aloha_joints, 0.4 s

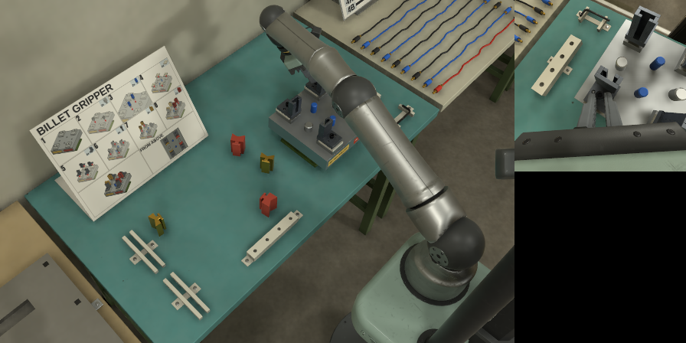R joints 8 63 -16 40 -12 98 127, 638 -227 149, -44 -31 -84, -59 81 1, 12. Torso joints 538. Base. Camera -17 663 1251, 40 -40 -82, -71 -71 0
[0.131, 1.102, -0.272, 0.703, -0.206, 1.709, 2.217, 0.11, 0.538, 0.000, 0.000, 0.000]

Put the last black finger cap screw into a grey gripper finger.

[0.129, 1.111, -0.272, 0.723, -0.203, 1.682, 2.227, 0.00, 0.538, 0.000, 0.000, 0.000]
